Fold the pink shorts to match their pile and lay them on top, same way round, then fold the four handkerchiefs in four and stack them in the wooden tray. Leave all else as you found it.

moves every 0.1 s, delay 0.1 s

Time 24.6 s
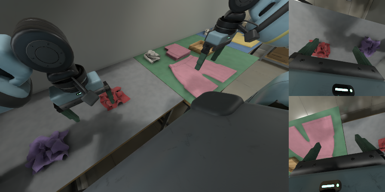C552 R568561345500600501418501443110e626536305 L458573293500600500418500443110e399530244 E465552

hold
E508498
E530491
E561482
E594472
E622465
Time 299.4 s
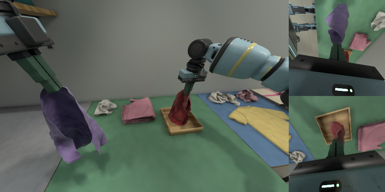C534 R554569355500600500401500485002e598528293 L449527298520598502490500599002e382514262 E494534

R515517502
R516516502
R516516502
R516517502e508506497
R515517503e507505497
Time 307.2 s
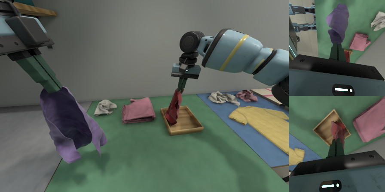C534 R544563353500600500403500526002e591523295 L449527298520598502490500599002e382514262 E494534

R517511502500492500500
R517510502500492500500
R517510503500492500500
R517510503500492500500e509503497
R518510503500493500500e510503496
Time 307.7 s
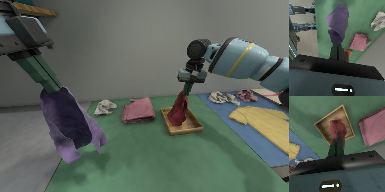C534 R553569355500600500401500511002e597527293 L449527298520598502490500599002e382514262 E494534

R518510502500494500500e510504496
R518512502500494500500
R518511502500494499500
R518511503500494499500
R517512503500494500500
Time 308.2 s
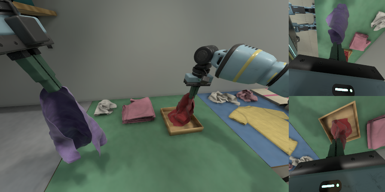C534 R563574356500600500400500499002e603530291 L449527298520598502490500599002e383514262 E494534

R517513502500494500500
R517513502500495500500
R516514502500495500500
R516514502500495500500
R516514503500496500500
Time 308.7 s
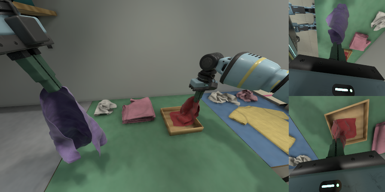C534 R572582357500600500401500488002e607534289 L449527298520598502490500599002e383514262 E494534

R515514503500497500500
R514514502
R512512501
R509510501e503500498
R506507501e502499498
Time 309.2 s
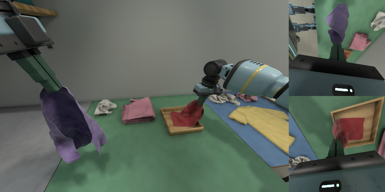C534 R579589359500600500401500485002e610538288 L449527298520598502490500599002e382514262 E494534

R503503501
hold
hold
hold
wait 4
R495499499500500499500
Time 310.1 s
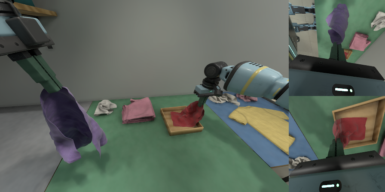C534 R580591359500600500401500485002e610538288 L449527298520598502490500599002e382514262 E494534

R489498499500501498500
R485498499501501497500
R482500498501502496500
R481502498501502495500
R479503498500502493500
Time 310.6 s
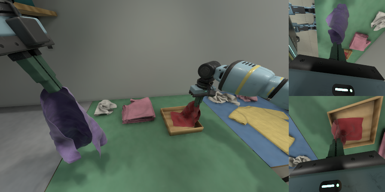C534 R573590358505600501401505488002e608537289 L449527298520598502490500599002e382514262 E494534

R479506499500502492500
R480509499501501492500
R481511499501501492500
R482511499501502492500
R483512499501501492500e480499509
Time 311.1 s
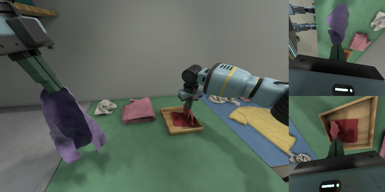C534 R562595358520598502402520491002e599537294 L449527298520598502490500599002e382514262 E494534

R483514499501501493500
R484515499501501493500
R484516499500501493500
R484516500500500493500
R485516500501500493500
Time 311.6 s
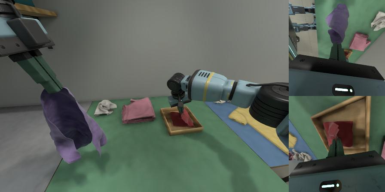C534 R553603357533594502406533493002e588539299 L449527298520598502490500599002e382514262 E494534

R486517499501500493500
R487517499501500494500
R489516499501500494500
R491515499500500494500
R493513499500500496500
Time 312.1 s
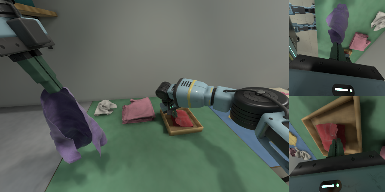C534 R546612357544590504411544494002e577544302 L449527298520598502490500599002e382514262 E494534

R496510499500500497500
R498505500
R499501500
hold
hold
R498502500
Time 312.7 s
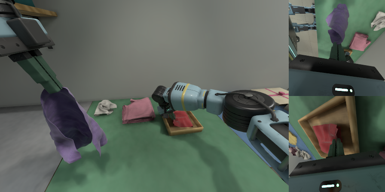C534 R545615356548588503412548494002e572547302 L449527298520598502490500599002e382514262 E494534

R497504500500500500512
R498504499
hold
R500500500
hold
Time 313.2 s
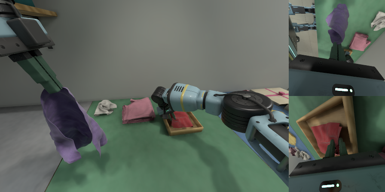C534 R544617356548588503412548494014e571548302 L449527298520598502490500599002e382514262 E494534

hold
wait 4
R495493499e496493501
R490485499
R487475498500498501500 L500500500500499500500
R488470495500495504506 L501500500500497500500
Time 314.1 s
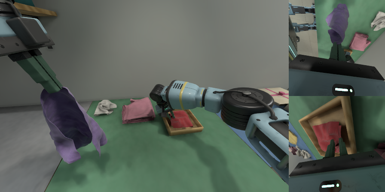C534 R541612356548588503412548493014e570545303 L449527298520598502490500599002e382514262 E494534

R490467492499492507500 L502500502500495500500
R492468490499489508500 L504500503500493500500
R492474490502489509500e525481494 L504500503500492500500
R490480490505489509500 L504500503501492500500
R490484490506489509500 L504500503501492500500
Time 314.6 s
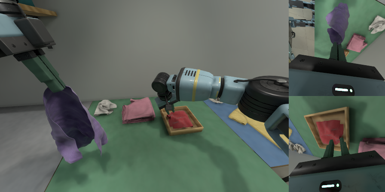C534 R536596351534593513409536478020e579536301 L451527299519598504478500598002e383513262 E494534

R490485491506489509504 L504500504500492500500
R491486491506489509500 L504501504500491500500
R490487490506489509500 L504501504500491500500
R490488490506489509500 L504500504500492500500
R490489490506489509500 L504500504500492500500
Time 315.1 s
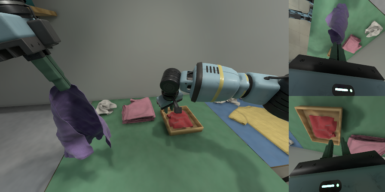C534 R530588346513595529410524463024e592532296 L453527301518598507463500593002e384512262 E494534

R490490491506490509500 L504500504500491500500
R490490491506489510503 L504500504500491500500
R490492490506489510500 L504500504500491500500
R490493489506489509500 L505500504500492500500e503494499
R489494489506489509500 L504500504500492500500
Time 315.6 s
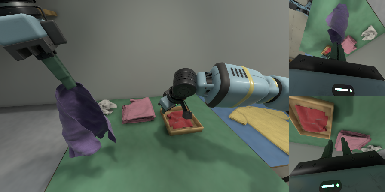C534 R525583341490591541416514447027e603533292 L455527303517598510448500585002e386511263 E494534

R489495490506489509500 L503500504500491499500
R489496490506489509500 L503501504500491499500
R489497490506489509500e515505491 L503500503500492500500
R489498489505490510500 L503500503500493500500
R489498489505490511504 L503500502500494500500
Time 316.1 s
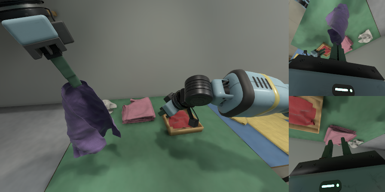C534 R519580335466582547427508432027e611536287 L457527305515598513436500576002e388508263 E494534

R489498489505491512500 L503500502500494500500
R489498489505491512500 L503500503500494500500
R489498489504490511500 L503501503500494500500
R489498488504490511500 L503501502500494500500
R489498488505491512500 L502500502500495500500
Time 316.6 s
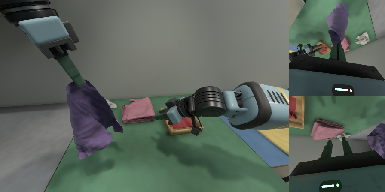C534 R513579329442568545439500420031e618542281 L459527306514598514427500569002e390507264 E494534

R489498489505491512500 L502500502501495500500
R489498488505491512500 L503500503501494500500
R489498488505491512500 L503500503500494500500
R489499488505490512500 L502500502499494500500
R489498488505490511500 L502500502500494500500
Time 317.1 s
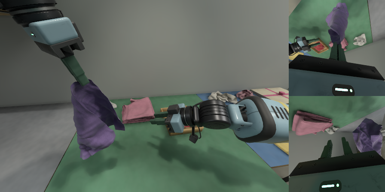C534 R507578322422549538454497411031e623549277 L460528308512598516420500561002e391506265 E494534

R489499488504490511500 L502500502500495500500
R489499488504491512500e502503498 L502500501500495500500
R490499488505491512500e500498500 L501501502500494500500
R490499488505491511500 L502501502500494500500
R491499490504492510500 L502500501500495500500
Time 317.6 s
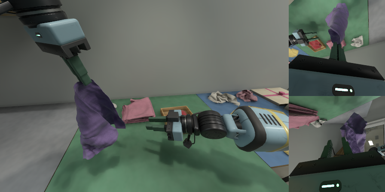C534 R501577316407527526472497404031e624552275 L461528309510598517414500552002e393505265 E494534

R493499492504493509505 L501500501500496500500
R494499493503494507500 L500500501500496500500
R495500493502495506500 L501500501500497500500
R497500495502497504500
L500500500500499500500
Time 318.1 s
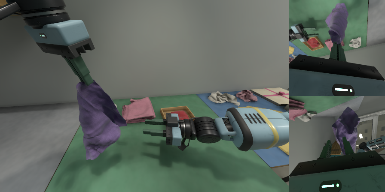C534 R498577312402513516484500401036e620542280 L462528309509598517411500546002e394505265 E494534

hold
hold
hold
hold
hold
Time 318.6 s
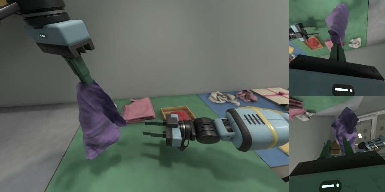C534 R497577311402512516484500401036e620543280 L462528309509598518411500545002e394505265 E494534

hold
hold
hold
hold
hold
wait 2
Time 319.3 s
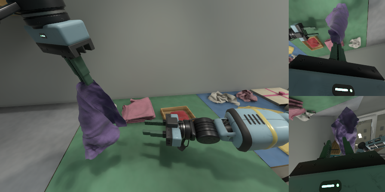C534 R497577311402512516484500401036e620543280 L462528309509598518411500545002e394505265 E494534

hold
hold
hold
hold
hold
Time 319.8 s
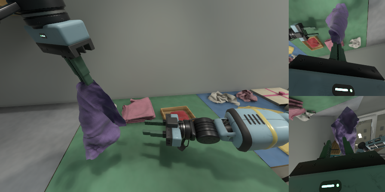C534 R497577311402512516484500401036e620543280 L462528309509598518411500545002e394505265 E494534

hold
R500500501
R497501503500499501500
R494503505500497503500
R491504507500495504500
R487505508500494505496
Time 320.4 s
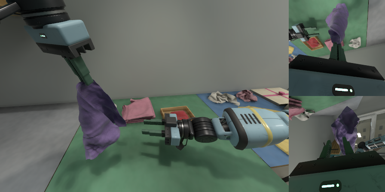C534 R496578313401510514486500401036e618542282 L462528309509598518411500545002e394505265 E494534

R485504507500494505500
R484504505501494505500
R484502504501494505500
R483501503500494505500e477502514
R482500502500496504500e479503512
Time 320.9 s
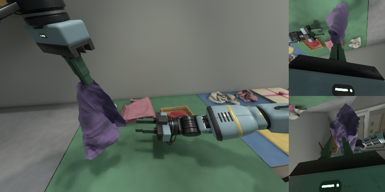C534 R488580316400501502498500400032e607542290 L462528309509598518411500545002e394504265 E494534

R480500501
R479500500
R479499500500500500496
R483500500
R488500500
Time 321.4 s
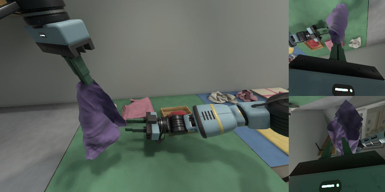C534 R477580316400497498502500400028e597545295 L462528309509598518411500545002e394504265 E494534

R494500499
hold
R500500500
hold
R500500500500500500472
hold
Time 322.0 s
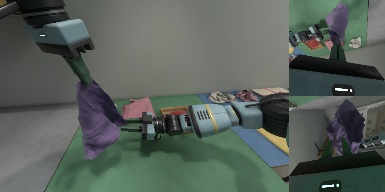C534 R474579316400497499501500400028e595546296 L462528309509598518411500545002e394504265 E494534

hold
hold
hold
hold
hold
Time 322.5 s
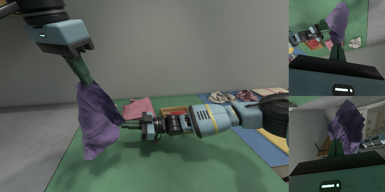C534 R474580316400497499501500400002e595546296 L462528309509598518411500545002e394504265 E494534

hold
hold
hold
hold
hold
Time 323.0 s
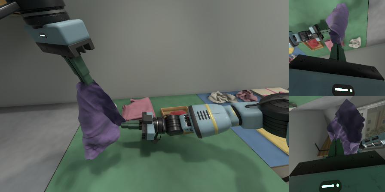C534 R474580316400497499501500400002e595546296 L462528309509598518411500545002e394504265 E494534

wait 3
Re504509498
Re508518496
R500500500e510523494 Le500497498
R500500499e508524494
R500500499e507522494
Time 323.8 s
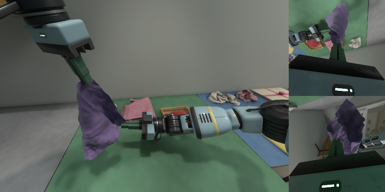C534 R474579316400497499501500400002e597552295 L462528309509598517411500545002e394504265 E494534

Re505521494
R499500500500500499500e504519494
R500501500e504518494
Re502517495
R500500499e501516495
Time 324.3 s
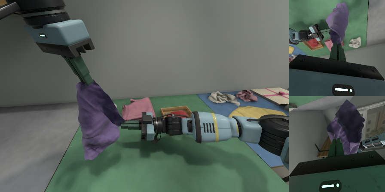C534 R474579316400498499501500400002e600563292 L462528309509598518411500545002e394504265 E494534

R499500499500499500500e501515495
Re500515495
Re500515495
Re500514495
R500501499e500515494
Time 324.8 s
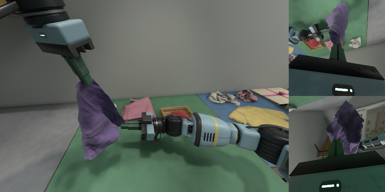C534 R474579316400497499501500400002e601571289 L462528309509598518411500545002e394504265 E494534

Re499514494
Re498514494
R499500500e498515494
Re497516494
Re497516493
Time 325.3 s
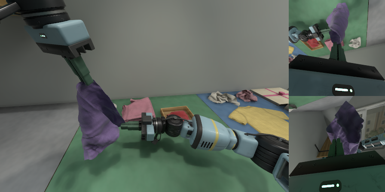C534 R474579316400497499501500400002e600579286 L462528309509598518411500545002e394504265 E494534

R500500499e496517492
Re495518492
R499501499500500499500e494520491
R502500500500500498500e497512494 L500500500500501500500
R507498500500500495500e506493501 L500500500501504500500
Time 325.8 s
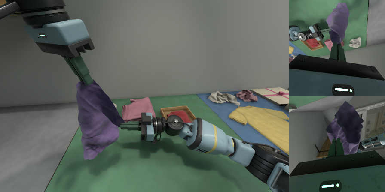C534 R474579316400497499501500400002e598588282 L462528309509598518411500545002e394504265 E494534

R512496500501499492500 L500501499501507499500
R517494500501499489500 L499502499501509499500
R520493500500499487500 L499504499502510499500
R523491500500499485500 L500504498502511499500
R524490499500499484500 L500504497501512499500
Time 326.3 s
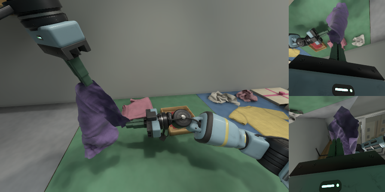C534 R481577316401513498502500400002e605576284 L461529309513597518418500557002e392506265 E494534

R523489499500499484500 L500504497501513499500
R523489498501499484500 L500506497502513498500
R524489498501499484500 L500506497501513498500
R524488497501499484500 L500506497501514499500
R523487497500499484500 L501507496501514499500e494507499
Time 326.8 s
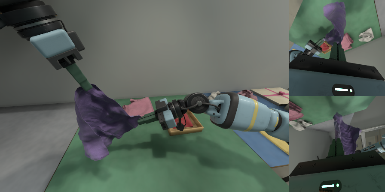C534 R493571315409541497504500400002e614554285 L461532307520597517433500574002e388511265 E494534

R522487496500498484500 L501508496501514499500e494506498
R521486495501498485500 L500509496501514499500
R520485495501498485500 L501509496501513498500
R517484495501498484500 L502509496500513498500
R515484495501499484500 L501509496500512499500
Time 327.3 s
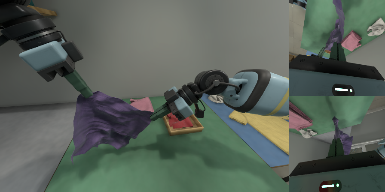C534 R505564312425566495506500400002e616540283 L462536305526596513455500589002e385515264 E494534

R514483496501499485500 L500510496501511499500
R514481496501499485500 L501511496501511498500
R513480495501499484500 L501512497500511498500
R512481495501499485500e486472502 L501512497500511498500
R510482495501498486500 L501511497500510499500
